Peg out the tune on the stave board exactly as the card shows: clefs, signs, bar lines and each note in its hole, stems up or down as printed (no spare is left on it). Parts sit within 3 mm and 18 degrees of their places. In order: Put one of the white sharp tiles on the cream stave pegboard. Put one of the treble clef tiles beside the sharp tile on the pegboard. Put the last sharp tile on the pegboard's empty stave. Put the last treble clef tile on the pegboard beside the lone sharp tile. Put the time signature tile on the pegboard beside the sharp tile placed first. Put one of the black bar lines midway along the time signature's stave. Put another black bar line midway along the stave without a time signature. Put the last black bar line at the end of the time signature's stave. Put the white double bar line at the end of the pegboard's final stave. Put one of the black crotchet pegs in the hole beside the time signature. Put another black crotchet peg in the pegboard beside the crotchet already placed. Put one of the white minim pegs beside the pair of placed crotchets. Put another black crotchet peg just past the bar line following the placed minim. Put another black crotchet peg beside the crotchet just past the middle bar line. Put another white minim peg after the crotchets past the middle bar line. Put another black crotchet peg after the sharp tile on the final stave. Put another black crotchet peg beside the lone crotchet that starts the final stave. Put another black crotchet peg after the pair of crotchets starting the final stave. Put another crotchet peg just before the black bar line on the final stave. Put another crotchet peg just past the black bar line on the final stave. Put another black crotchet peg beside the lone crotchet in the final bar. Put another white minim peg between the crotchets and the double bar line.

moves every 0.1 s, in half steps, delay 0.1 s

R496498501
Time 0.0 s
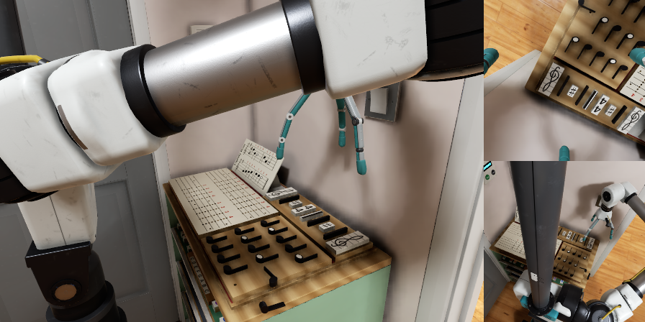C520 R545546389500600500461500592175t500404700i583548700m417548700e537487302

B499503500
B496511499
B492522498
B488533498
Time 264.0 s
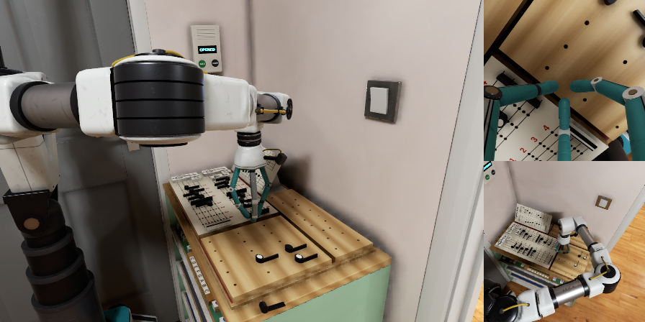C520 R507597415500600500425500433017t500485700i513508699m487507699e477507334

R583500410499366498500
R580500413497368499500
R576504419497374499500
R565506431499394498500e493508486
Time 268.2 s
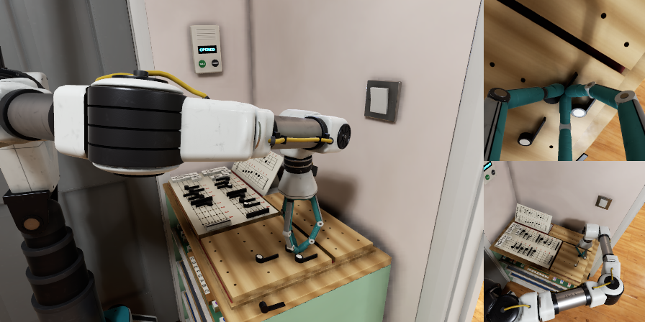C520 R530605391500600500540500409000t500494700i504505699m495504699e472512326

R498462501
R498456501
R496464501i485486492
hold
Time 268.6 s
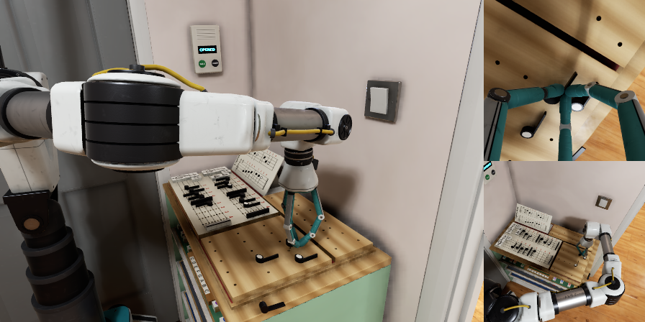C520 R531600391501600500541500409000t500494699i504505699m496504699e472510325

hold
hold
hold
R495496504500504500500
R490494508500512500500
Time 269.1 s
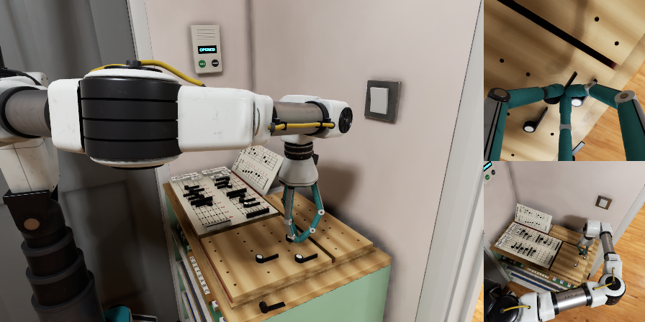C520 R531598391500600500541500409000t500494699i504504699m496504699e472509325

R476492521500532500500
R460490537500556500500
R439488555498584501500e506490511
R424488569498608501500i486485492m516487492e511488519
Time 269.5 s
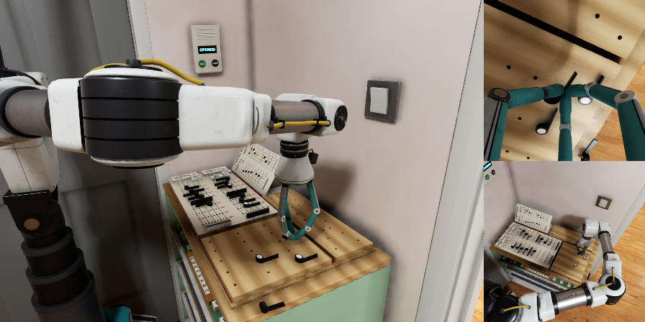C520 R528597394500600500525500403000t500494699i504504699m496504699e472509325

R415490578498622501500e512486521
R410492582498630501500
R408494583498634501500
R408496583498636501500
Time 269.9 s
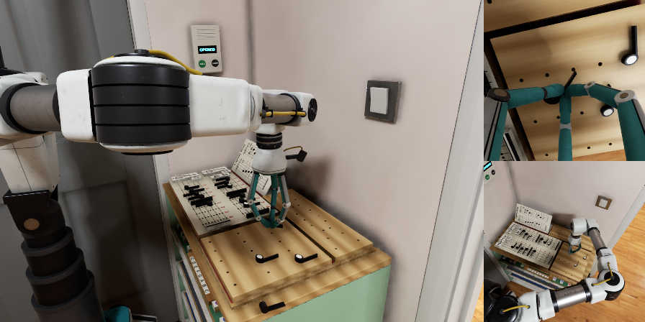C520 R515596406500600499460499408000t500493700i504504699m496504699e474507329

R408498583497636499500
R408498583497634499500e523492553
R408498583497634499500
R408498583497634499500
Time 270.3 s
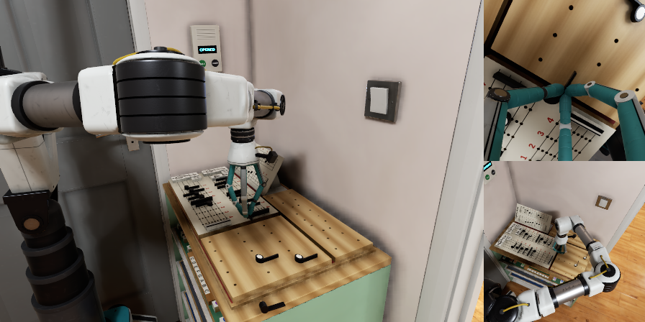C520 R499596420499600498407499464000t500493700i504504699m496504699e478506337

R408498583497636499500t501518493m515487493
R410500582497634499500e522496571
R413500579497630499500e520494576
R421502572497620497500
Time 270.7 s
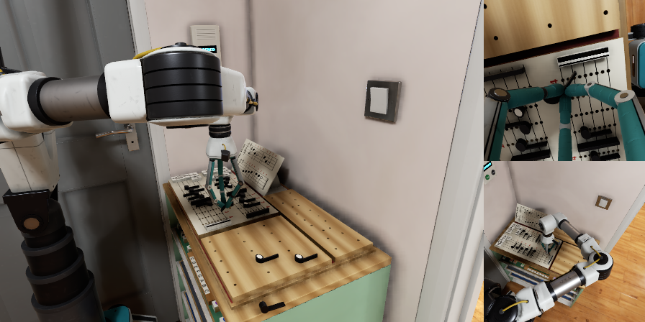C520 R484596434499600497408500540000t500493700i504504699m496504699e482505349

R436506558497596499500
R451510542499570498500
R471514525500542500500
R485514512500522500500
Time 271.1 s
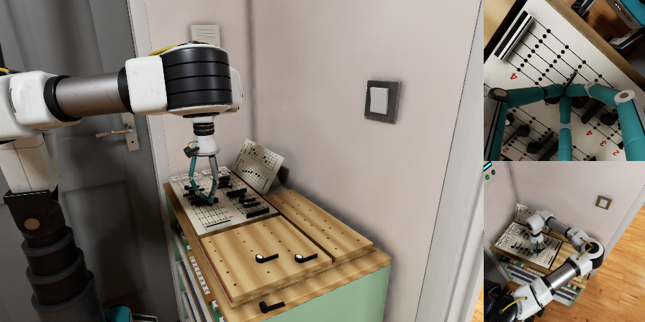C520 R472597444498600497447502585000t500493700i504504699m496504699e485504361

R493512505
R496508501
R498504501
Rt501518492i486485492m514487492
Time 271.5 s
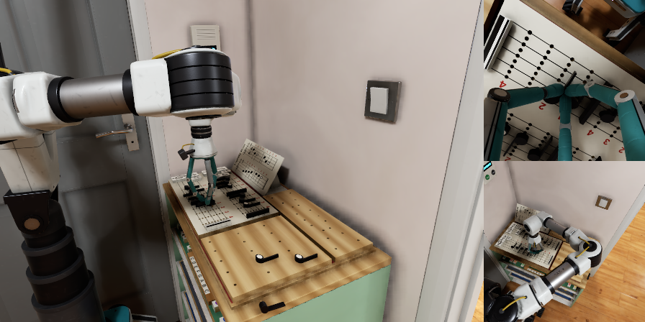C520 R471599446498600497456502590000t500493700i504504699m496504699e485505363

hold
hold
hold
R498500501501502497500
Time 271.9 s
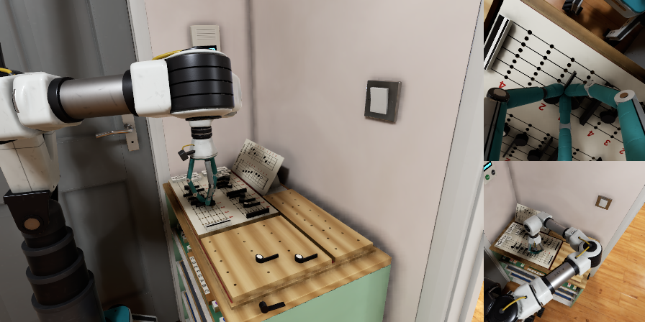C520 R471600446498600497456502590000t500493699i504504699m496504699e485506363

R499502503501504497500
R498504501
R498508501t501519493i487485492m513488493
R498512501
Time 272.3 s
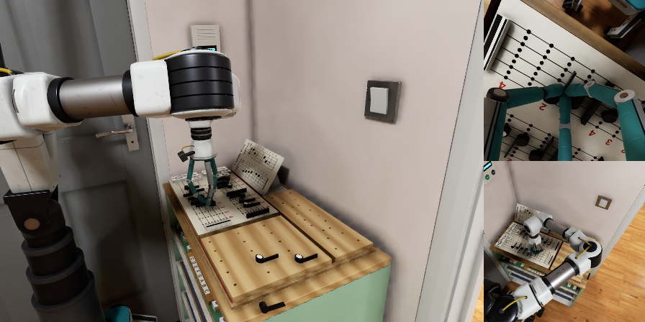C520 R471600446499600497457502590000t500493699i504504699m496504699e485506363

R498514501
hold
hold
hold
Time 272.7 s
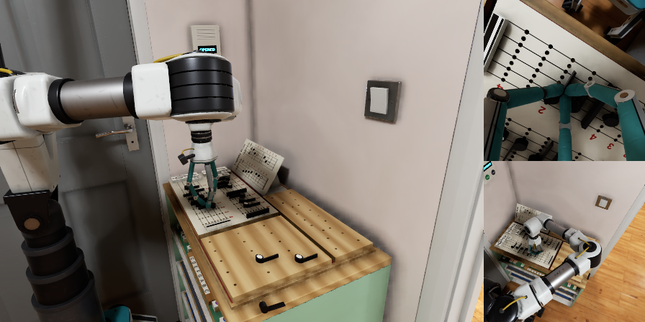C520 R471602446499600497457502590000t500493699i505504699m496504699e485507363

Rt501514494i490489494m509491495
Rt500505498i497496498m503497498
Rt500499500i501500500m499500500
Rt500499500i501500500m499500500
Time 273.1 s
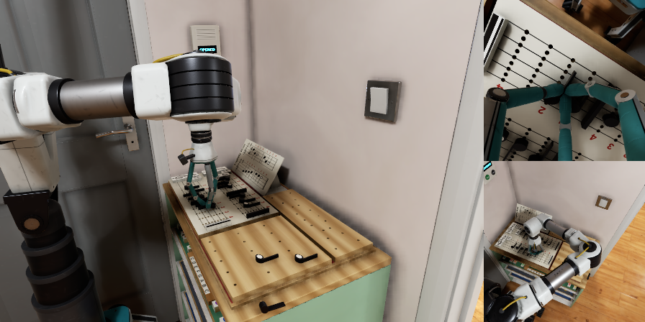C520 R471602446499600497457502590001t500493699i505504699m496504699e485507363

Rt500498500i501500500m498500500
Rt500498500i502500500m498501500
Rt500496500i504502500m495502500
Rt500496500i505502500m494502500
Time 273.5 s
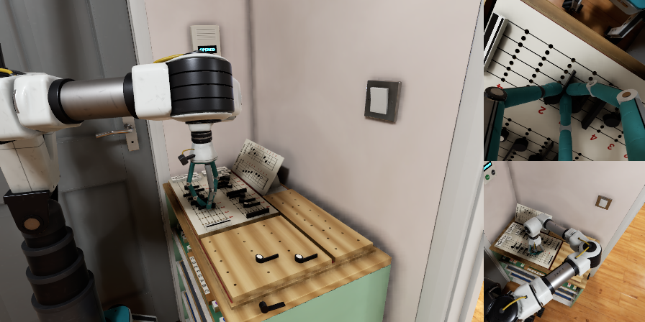C520 R471603446499600497457502590006t500490700i507505699m494506699e485507363

Ri503501500m496501500
hold
Rt500501500m497500501
R499488503t500501500
R499480503m497501502
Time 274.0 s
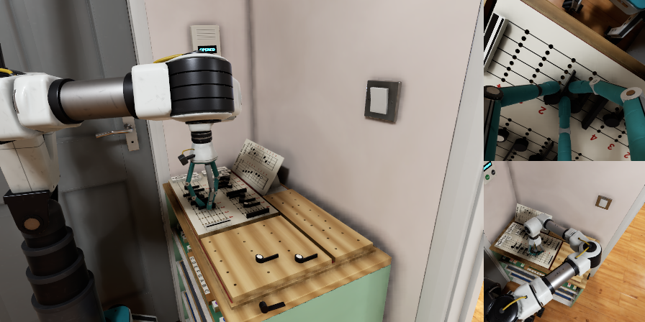C520 R471603446499600497457502590013t500487700i511507699m490506699e485507363

R498472501
R498474501t500503500i498498500m502499500
R504480499t500505500i496497500m506497499
R509490497502500499500t500505500m506497499
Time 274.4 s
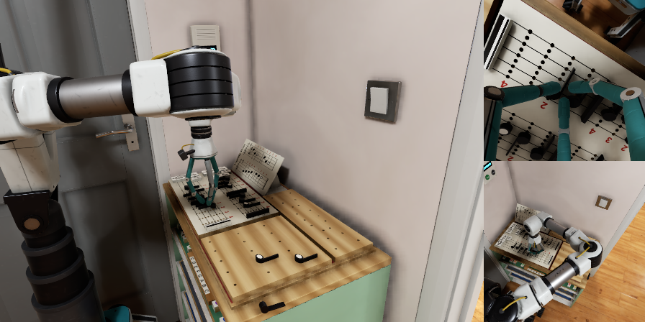C520 R471599446499600497457502590011t500489700i510506699m488506700e485505362

R518494496503500497500t500505500i496498500m505498500
R520498495505500496500t500505500i496498500m504498500
R514500497t500505500i496498500m504498500
R506504498t500503499i497498499m503498499
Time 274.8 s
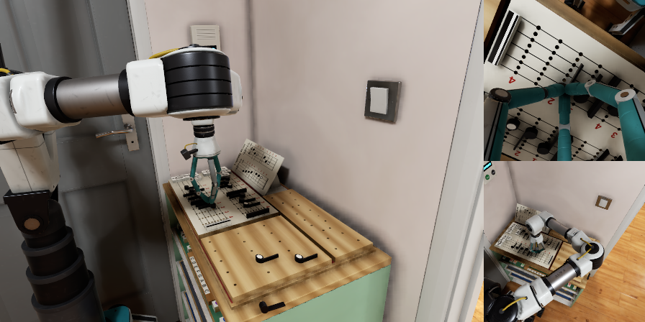C520 R474598445500600499457501590000t500494700i506504700m494504700e484505360

R500508500500502500500t500506498i493496497m507496497
R498514501500504500500m507495497
R498518501500506500500
R498520501500508500500t500508497i491494496m509494496
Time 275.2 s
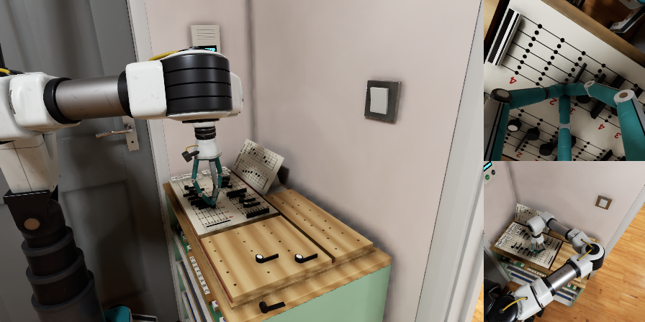C520 R475600445500600500458500591000t500495700i505503700m495503700e484506359

R498520501t500513495i484490493m516490493
R498520501t500516493i480488490m520488490e500504500
Re500502500
hold
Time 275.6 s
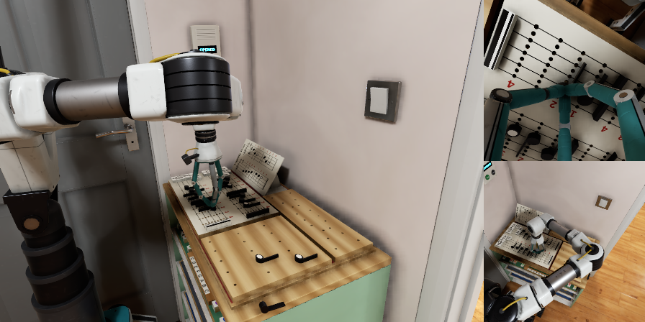C520 R475601445500600500461500592000t500496699i504503699m496503699e485507360

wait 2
R498508501
R498504501i481489491m519489491
R498498501t500510496i487492494m513492494
R497490499t500499499i499499498m501499498
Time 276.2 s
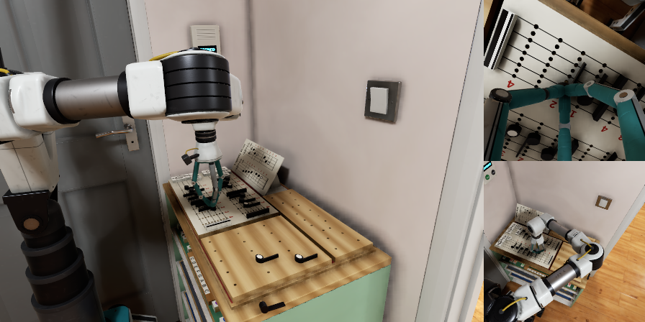C520 R475601445500600500461500592000t500496699i504503699m496503699e484506360

R499482498500498500500t500491500i507504500m493503500
R502474495499492498500t500496501i503502501m497501501
R509476482499474498500t500492501i507504501m493504501
R517484469500454500500
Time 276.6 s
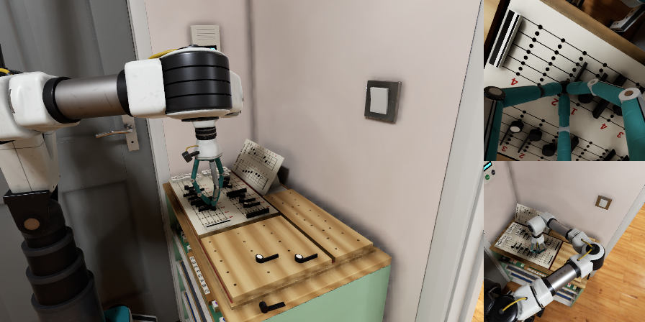C520 R476599444500600500459500591008t500490699i509505699m491505699e484505359

R527490448500426500500
R535494435500404500500
R541496424500388500500e477502421
R546498420500380500500
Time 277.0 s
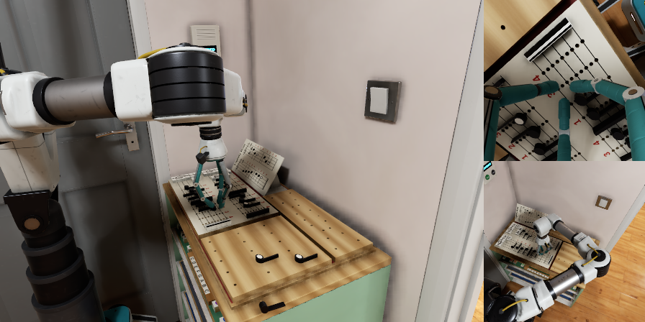C520 R481597435500600500424500565017t500485699i513507699m487507699e482505350

R548498418499376498500
R547498416497376499500
R547498416497376499500
R548498418497376499500e466504431
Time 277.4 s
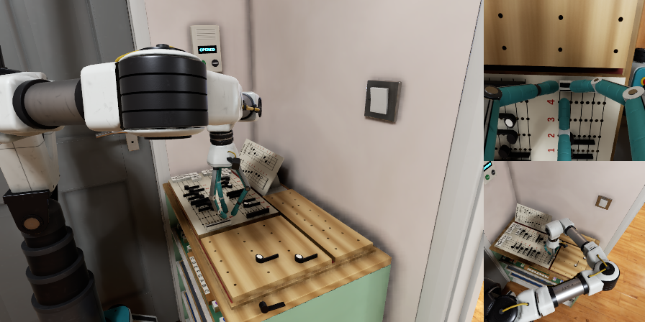C520 R489597421500600500400500498017t500485699i513507699m487507699e478506337

R548498418500374500500e464502434
R548498418500374500500
R548498418500374500500
R548496418499376498500
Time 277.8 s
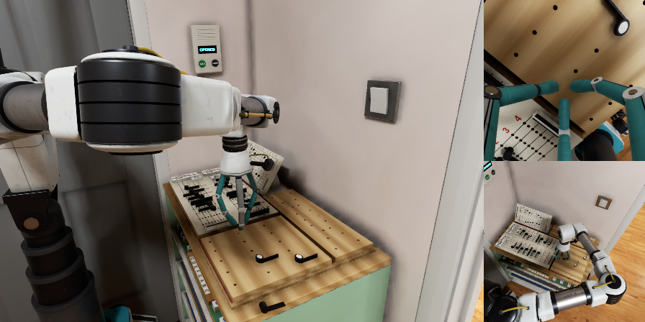C520 R498598407500600500427500432017t500485699i513507699m487507699e472506325

R546498418499376498500
R546500418499376498500e468508456
R545504423499382498500e469502460
R542504431500392500500
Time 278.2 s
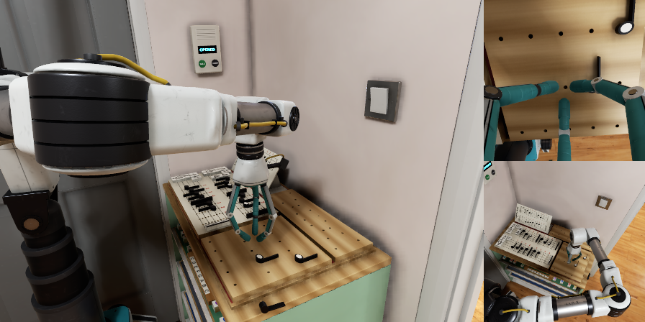C520 R506598393500600500490500400017t500485699i513507699m487507699e466508316

R530504445498416501500
R519506462498440501500
R510506480499466498500
R504504492499484498500
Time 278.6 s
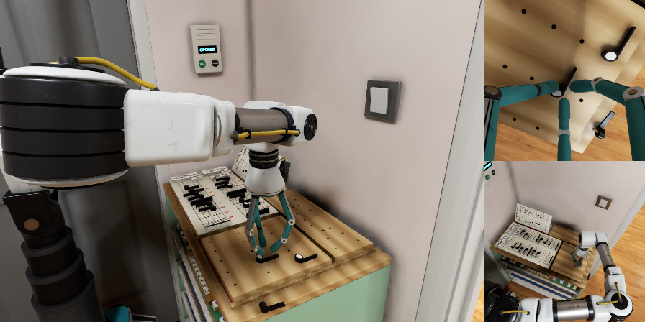C520 R512599383500600500537500407017t500485699i513507699m487507699e463508312

hold
hold
R498498501
R498498501500500500500
hold
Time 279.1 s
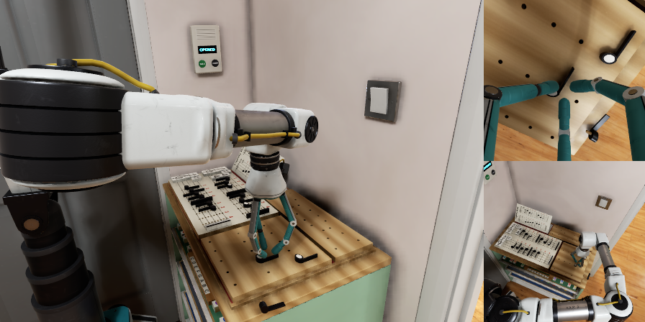C520 R512600383500600500541500409017t500485699i513507699m487507699e462509311

hold
R496504501
R498512501
R498522501
R498526501
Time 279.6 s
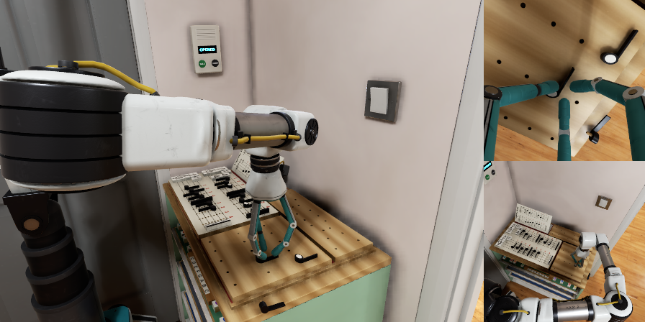C520 R512601383500600500541500409017t500485699i513507699m487507699e462509311

R498522501
R496514501
R498506501
hold
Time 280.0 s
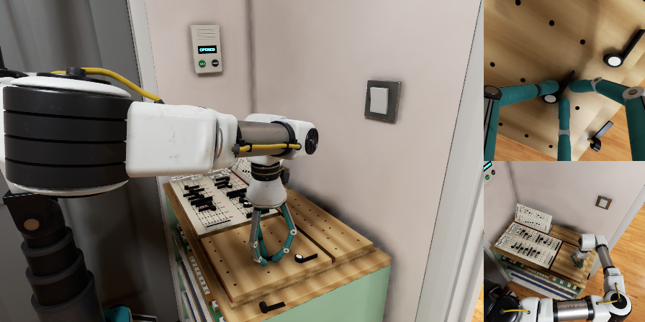C520 R512605383500600500541500409017t500485699i513507699m487507699e463510312

hold
Rt500503500i498499500m502499500
Rt500505500i496498500m504498500
hold
Rt500505500i496498500m504498500
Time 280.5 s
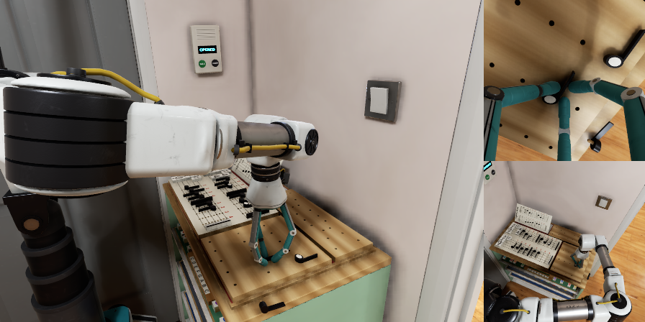C520 R512605383500600500541500409011t500488700i510506699m490506699e463510312

Rt500505500i496498500m504498500
Rt500505500i496498500m504498500
Rt500501499i496497500m504497500
Rt500500499i496497500m499500500
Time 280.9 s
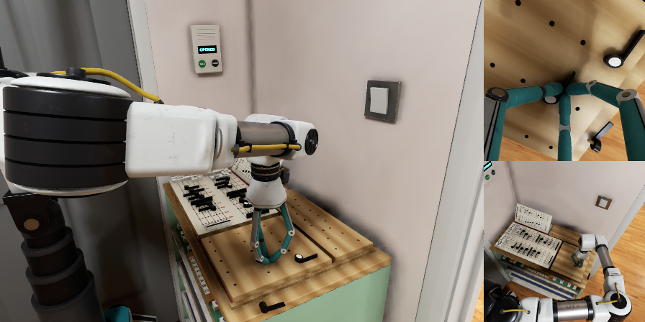C520 R512605383500600500541500409004t500491700i507505700m493505700e463510312

Rt500503499i499499499m501499499
R496498501t500510498i493496497m507496497
Rt500515495i487492493m515491493
Rt500517493i482488491m519488491
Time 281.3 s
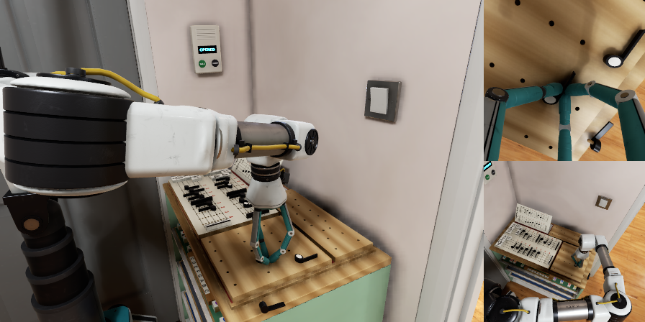C520 R512605383500600500541500409002t500492700i505504699m495504699e463510312

hold
R499494503
R501490502
R501480502
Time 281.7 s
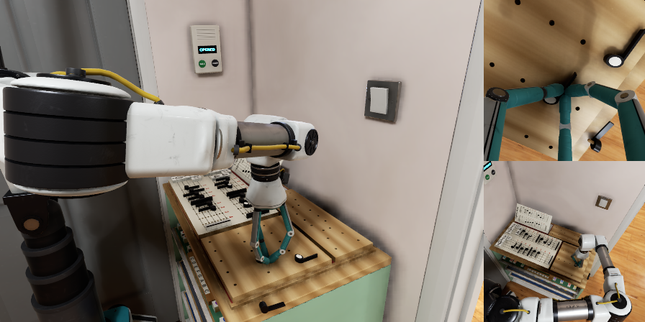C520 R512605383500600500541500409000t500493699i504504699m496504699e463510312

R500468500
R498460501
R498458501
R496472501
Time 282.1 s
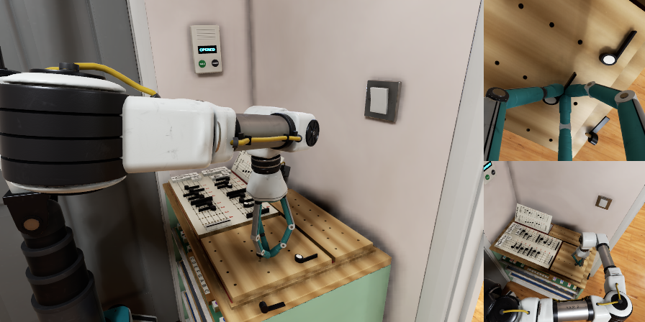C520 R513600383500600500541500409000t500493699i504504699m496504699e462509311

hold
hold
hold
R495494504500504500500
R493494509500512500500
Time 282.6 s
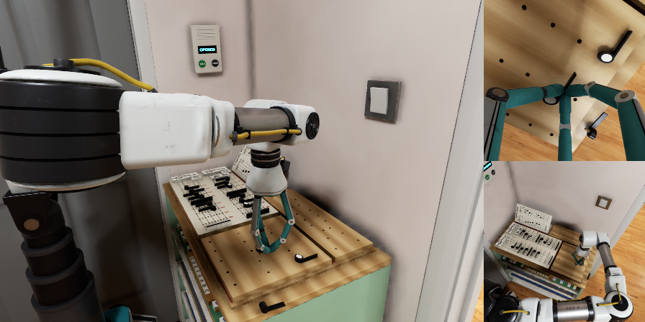C520 R513598383500600500541500409000t500493699i504504699m496504699e462509311

R484492522500532500500
R473490537500556500500
R460488556498584501500e518492521
R450488570498608501500e522486528
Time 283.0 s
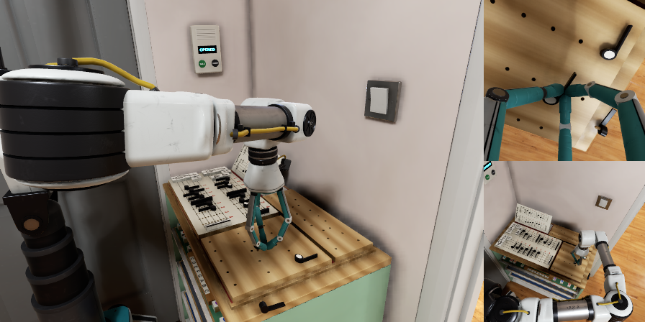C520 R511597385500600500526500403000t500493699i504504699m496504699e463508312

R445490578498624501500t500514495i482488491e527486535
R442492582500630500500e528490539
R440496582499634498500
R440496584499634498500i483488492
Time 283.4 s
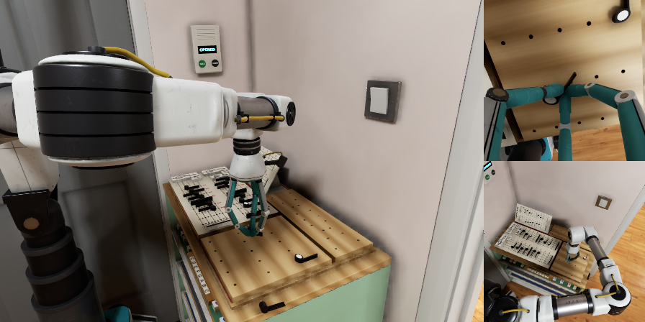C520 R502596398500600499460499408000t500493699i504504699m496504699e467506318

R440498584499634498500
R440498584500634500500e534494562
R440498582500636500500e534492567
R440498582500636500500e533492571
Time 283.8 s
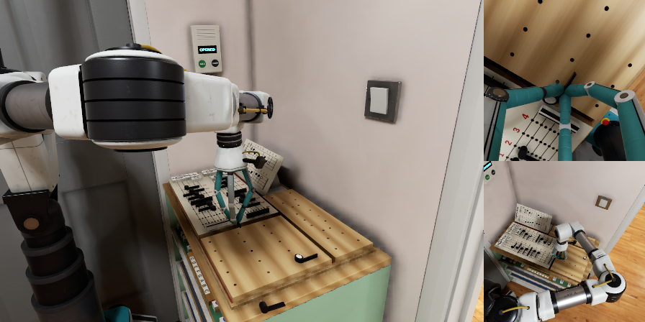C520 R492596412500600499407500463000t500493699i504504699m496504699e473505328

R440498582499636498500
R440498582499634498500
R443498579499628498500
R447502573500618500500e522498571
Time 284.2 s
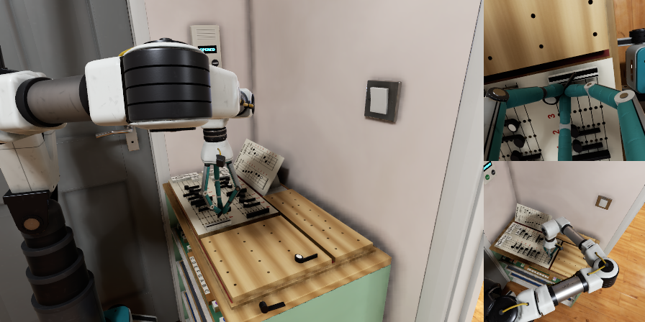C520 R483596426500600498409501540000t500493699i504504699m496504699e479504341

R457508559500596500500
R468512543500570500500
R481514526500542500500
R489514512500522500500
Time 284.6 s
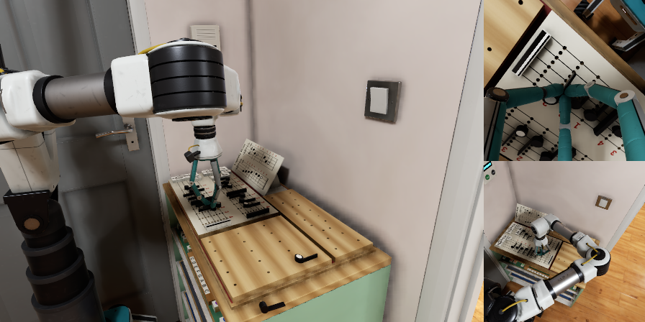C520 R475597437499600498447501585000t500493699i504504699m496504699e483503352

R495512504
R496508501
hold
hold
